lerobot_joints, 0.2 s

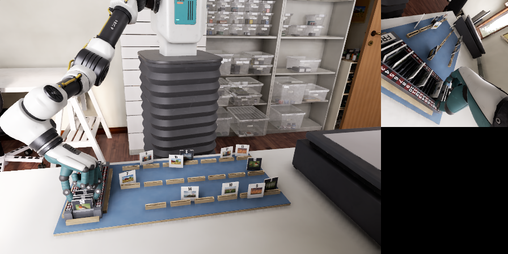R joints 30 32 57 66 -84 -106, 505 -404 55, 26 -4 -96, 14 99 0, 27, tips 16 17 125, 15 75 125, 7 44 68, -10 41 61, -22 40 55. Torso joints 388. Base. Camera 1065 -333 460, -86 31 -39, 33 94 2
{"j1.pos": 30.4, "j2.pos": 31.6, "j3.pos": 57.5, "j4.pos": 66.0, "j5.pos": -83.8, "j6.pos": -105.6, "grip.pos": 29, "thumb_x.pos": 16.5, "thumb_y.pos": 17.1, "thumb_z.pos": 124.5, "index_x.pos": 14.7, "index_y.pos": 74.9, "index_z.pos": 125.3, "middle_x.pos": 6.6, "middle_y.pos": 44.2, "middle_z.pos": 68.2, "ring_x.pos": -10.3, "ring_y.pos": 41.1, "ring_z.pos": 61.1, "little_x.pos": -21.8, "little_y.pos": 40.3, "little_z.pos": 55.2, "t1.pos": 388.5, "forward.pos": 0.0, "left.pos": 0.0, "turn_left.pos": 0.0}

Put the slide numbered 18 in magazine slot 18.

{"j1.pos": 30.1, "j2.pos": 31.8, "j3.pos": 58.2, "j4.pos": 66.3, "j5.pos": -84.0, "j6.pos": -105.1, "grip.pos": 29, "thumb_x.pos": 15.5, "thumb_y.pos": 16.0, "thumb_z.pos": 124.5, "index_x.pos": 14.7, "index_y.pos": 76.9, "index_z.pos": 125.3, "middle_x.pos": 6.6, "middle_y.pos": 43.2, "middle_z.pos": 69.2, "ring_x.pos": -10.5, "ring_y.pos": 41.3, "ring_z.pos": 60.9, "little_x.pos": -21.5, "little_y.pos": 40.2, "little_z.pos": 55.1, "t1.pos": 388.4, "forward.pos": -0.1, "left.pos": -0.2, "turn_left.pos": 0.0}
